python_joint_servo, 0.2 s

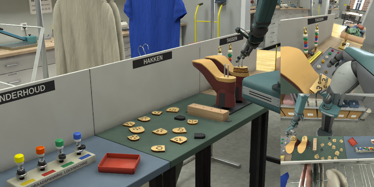R joints 22 37 104 -9 46, 674 -211 1047, 45 29 -85, 54 -84 0, 50, tips 15 3 124, 15 92 126, 6 43 74. Torso joints 738. Base. Camera -924 1005 1440, 89 -36 -28, -39 -92 -4
arm.servo_j([0.384, 0.648, 1.820, -0.155, 0.802])
arm.gripper.move(0.050)
arm.move_thumb(0.015, 0.003, 0.124)
arm.move_index(0.015, 0.092, 0.126)
arm.move_middle(0.006, 0.043, 0.074)
torso.move(0.738)
base.move(0.000, 0.000, 0.000)

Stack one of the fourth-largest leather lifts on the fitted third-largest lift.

arm.servo_j([0.338, 0.549, 1.889, -0.115, 0.779])
arm.gripper.move(0.052)
arm.move_thumb(0.015, 0.002, 0.125)
arm.move_index(0.015, 0.093, 0.125)
